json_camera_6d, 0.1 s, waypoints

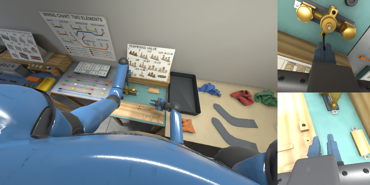R 116 86 817, -61 -10 79, 34 -93 14, 18. L -115 -117 896, 0 50 87, -100 3 -2, 4. Base. Head 11 60. Camera 882, 0 -50 -87
{"right": {"position": [0.116, 0.086, 0.817], "rotation": [-0.718, -0.355, -0.598, 0.340, -0.929, 0.143], "gripper": 0.018}, "left": {"position": [-0.115, -0.117, 0.896], "rotation": [0.032, 0.868, -0.496, -0.999, 0.027, -0.018], "gripper": 0.004}, "base": [0.000, 0.000, 0.000], "head": [0.188, 1.050]}

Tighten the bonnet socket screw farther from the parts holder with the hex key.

{"right": {"position": [0.116, 0.086, 0.818], "rotation": [-0.723, -0.356, -0.592, 0.338, -0.930, 0.146], "gripper": 0.018}, "left": {"position": [-0.115, -0.119, 0.894], "rotation": [0.411, 0.792, -0.452, -0.912, 0.355, -0.206], "gripper": 0.000}, "base": [0.000, 0.000, -0.001], "head": [0.187, 1.050]}
